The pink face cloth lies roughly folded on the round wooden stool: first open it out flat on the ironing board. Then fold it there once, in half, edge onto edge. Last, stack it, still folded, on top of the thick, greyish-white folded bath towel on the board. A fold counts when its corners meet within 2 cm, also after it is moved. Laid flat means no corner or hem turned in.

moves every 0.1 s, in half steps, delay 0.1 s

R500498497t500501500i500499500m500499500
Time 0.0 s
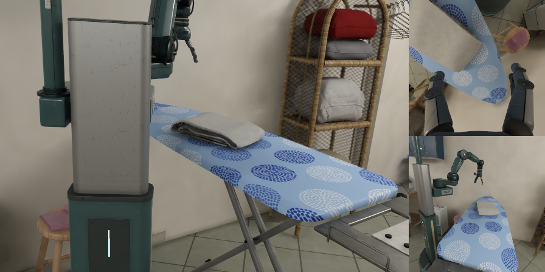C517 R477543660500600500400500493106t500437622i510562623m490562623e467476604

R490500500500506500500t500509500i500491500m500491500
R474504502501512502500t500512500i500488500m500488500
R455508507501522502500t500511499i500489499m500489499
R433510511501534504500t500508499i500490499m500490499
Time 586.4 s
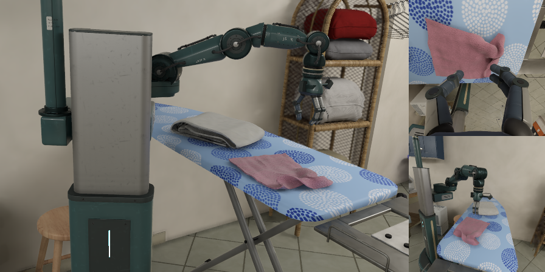C517 R581571557500600500558500419043t500471622i510528623m490528623e523519565

hold
R497500500
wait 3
R502512499t500491500i500509500m500509500
R506528495500502497500
R513546490502502496500t500493500
R516564488504504495500
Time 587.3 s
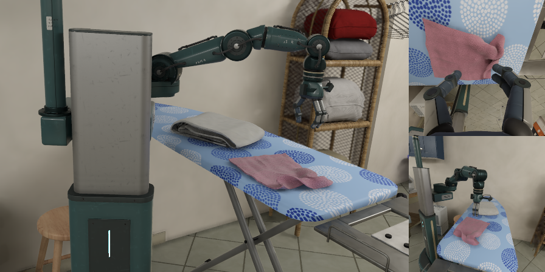C517 R582576556501600501557500418057t500464622i510535623m490535623e525522564

R522580486504504492500
R525590483503504490500
R525586483501506492500e516560485
R520574487502504493500
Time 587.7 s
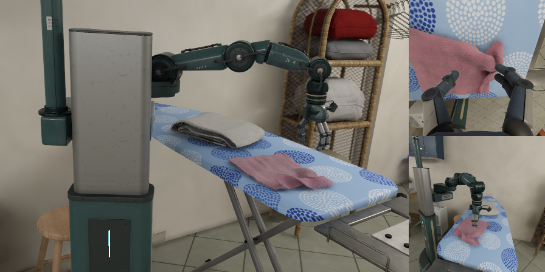C517 R588594553506600503555499416060t500462622i510537623m490537623e528533560

R514558492504502495500
R506542495502502496500
R502532499
R500528500
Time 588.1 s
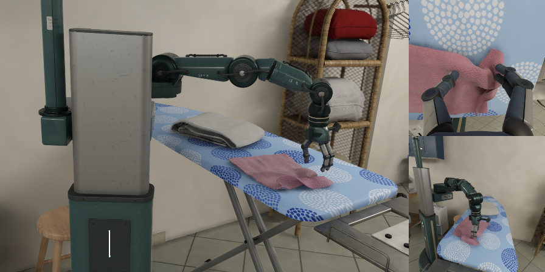C517 R591606551509599504553499415060t500462622i510537623m490537623e530540558

R498526501
R498524501
R496524501
R496522501
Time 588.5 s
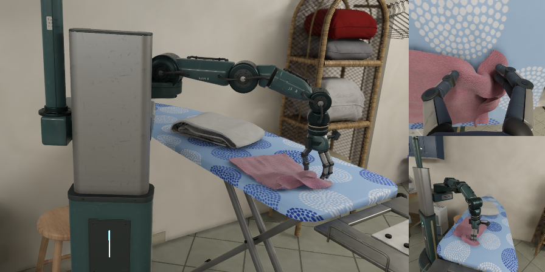C517 R591612550509599504553499415060t500462622i510537623m490537623e530542557

R497512502
hold
hold
R497502500500504500500t500498500i500502500m500502500
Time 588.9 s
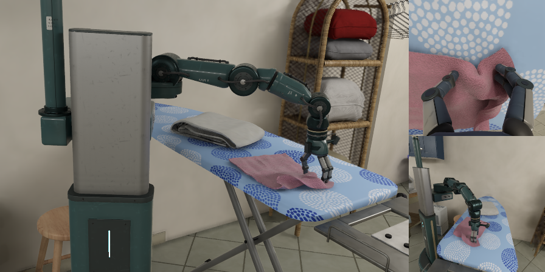C517 R591615550510599504553499415060t500462622i510537623m490537623e530544557

R498502497500508500500t500488500i500511500m500512500
R498500494502508499500t500477499i500519500m500524499
R498500494503508498500t500469496i500523500m500532497
R495502494500506500500t500478496m500528495
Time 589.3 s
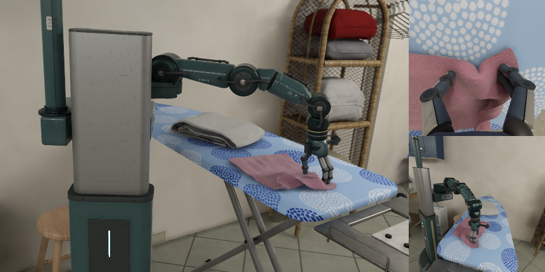C517 R591614550510599504549499413080t500452623i510547624m490547623e530544557

R494502495498506501500t500490497m500519493
R496500495498506501500t500499500m500506497
R496498495498506501500t500503502m500492504
R496498495500506500500t500504503m500490505
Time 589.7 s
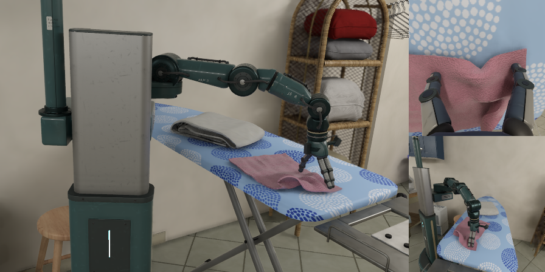C517 R591615548510599504545499411106t500432619i510563623m490574618e530544556

R499498496500506500500t500504502m500493503
R499498496500506500500t500504502m500496501
R496500495t500504502m500498499
R496500495502504499500t500503501m500499497
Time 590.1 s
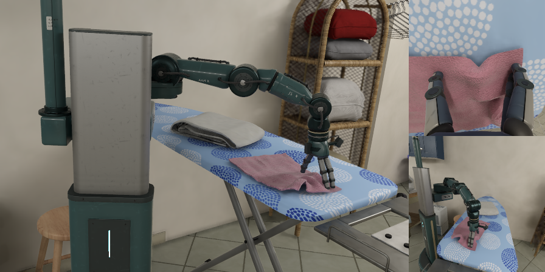C517 R592615547510599503541499409106t500435622i510563623m490562625e530544555

R496502495503504498500t500503501
R495502496502504499500m500500497
R494500495498504501500m500501498
R495500494498504501500
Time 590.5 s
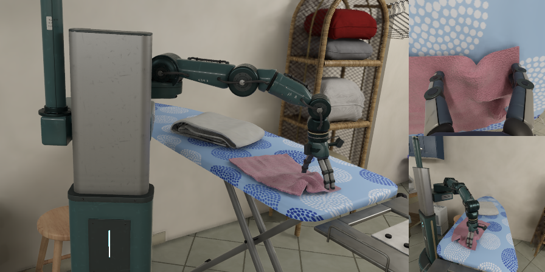C517 R591615546511599504539500408106t500436622i510563623m490561622e530544555

R498500494498504501500m500501501
R499500496500504500500m500501502
R499500496
R498498497500502500500
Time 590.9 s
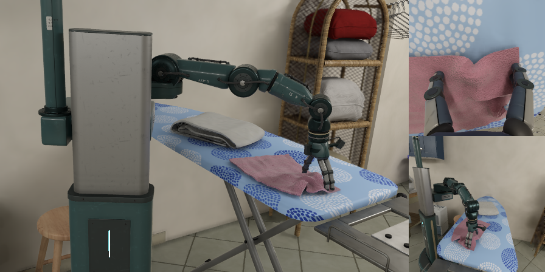C517 R591615544510599504536500407106t500436622i510563623m490563622e530544553

hold
R498500501m500499501
hold
hold
R498486501
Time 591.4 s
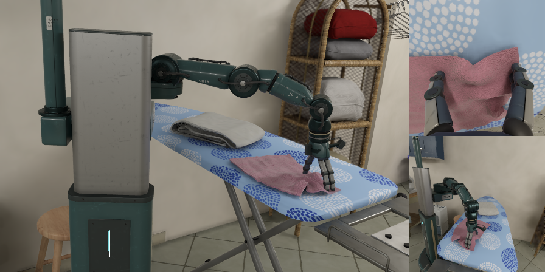C517 R591615544510599503535500406106t500437622i510563623m490563623e531544553

R497468502498500501500
R496452501t500499500
R493442500498504501500
R482438499500516500500e489466511
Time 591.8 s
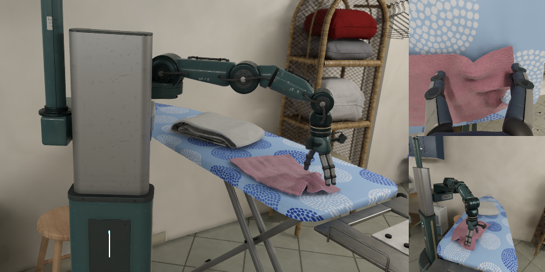C517 R591609544509600503535499406106t500438623i510563623m490562623e530541554

R468438497500530500500m500501500
R454438495499544498500
R447438493499552498500
R445438492499554498500
